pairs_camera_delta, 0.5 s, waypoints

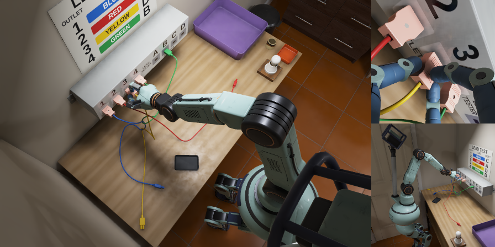R -207 -127 1048, -69 -30 66, 35 -94 -6, 19, tips 0 -24 147, 4 2 139, -21 12 146. Base. Camera 1978, 4 -39 -92

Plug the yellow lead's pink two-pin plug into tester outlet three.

position x=+12 y=+10 z=+3 rotation rx=+7.7 ry=-9.9 rz=+4.2 grip=+11 thumb thumb_x=+0 thumb_y=+1 thumb_z=+0 index index_x=+16 index_y=+9 index_z=+8 middle middle_x=+1 middle_y=+0 middle_z=+1 | base forward=+0 left=+0 turn_left=+0.0
